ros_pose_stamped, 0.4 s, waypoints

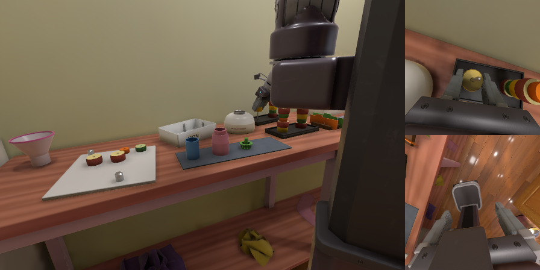R 325 -126 1107, 0 0 -100, 0 -100 0, 94. L 563 402 942, 29 48 -83, 86 -51 1, 40. Base. Camera -460 147 1141, 82 48 -31, 49 -87 -5
right_pose: {position: {x: 0.3246, y: -0.1260, z: 1.1075}, orientation: {x: -1.000, y: 0.000, z: -0.001, w: 0.000}}
right_gripper: {position: 0.0940}
left_pose: {position: {x: 0.5632, y: 0.4021, z: 0.9417}, orientation: {x: -0.829, y: -0.474, z: -0.258, w: 0.144}}
left_gripper: {position: 0.0400}
base: {forward: 0.0000, left: 0.0000, turn_left: 0.000}

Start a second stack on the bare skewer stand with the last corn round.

right_pose: {position: {x: 0.3258, y: -0.1251, z: 1.1075}, orientation: {x: -1.000, y: 0.000, z: 0.000, w: -0.001}}
left_pose: {position: {x: 0.5636, y: 0.4023, z: 0.8853}, orientation: {x: -0.832, y: -0.474, z: -0.251, w: 0.140}}
left_gripper: {position: 0.0300}
base: {forward: 0.0001, left: 0.0000, turn_left: 0.000}
